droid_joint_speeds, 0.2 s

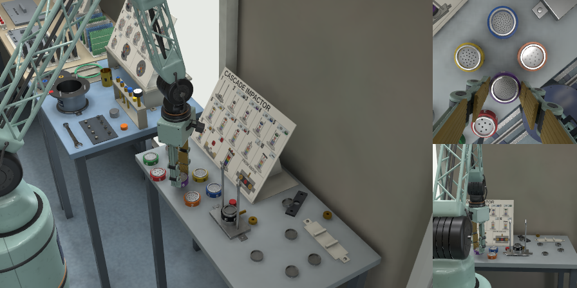R joints 1 33 135 1 12 -131, 566 -9 913, 0 0 -100, -77 -64 0, 55. Torso joints 152. Camera 6 -1200 2047, 40 68 -61, 86 -51 0

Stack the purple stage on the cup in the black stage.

[0.31, -0.20, -0.01, -0.07, 0.20, 0.27, 0.72, 0.000]
